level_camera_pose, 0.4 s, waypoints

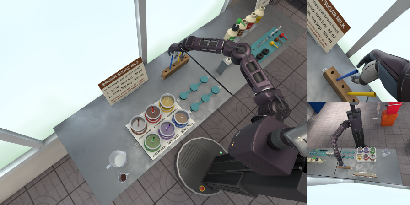R 141 965 728, 0 100 0, -82 0 58, 15, tips 12 20 105, 13 59 105, 6 36 62, -8 34 55, -18 33 50. Base. Camera 1186, 2 93 38, 100 -2 0
R535741432500600500418500558015t500500500i500500500m500500500r500500500l500500500 B500500500

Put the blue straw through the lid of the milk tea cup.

R535745432500600500418500558016l499500499 B500500501
